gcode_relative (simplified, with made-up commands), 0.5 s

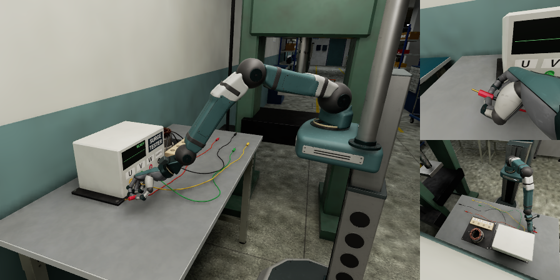R 593 509 55, 1 71 -71, 100 -7 -6, 1, tips 18 34 106, 18 57 108, 7 44 64. Base. Camera -16 1090 572, 45 -83 -34, -87 -49 2

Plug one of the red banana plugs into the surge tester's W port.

G91 G1 X-1.9 Y-55.2 Z35.0 A3.9 B13.3 C-13.3 S0.0
M100 (thumb) 0.3 3.7 -1.5
M100 (index) 1.0 -3.5 -1.8
M100 (middle) 0.0 1.0 -0.6
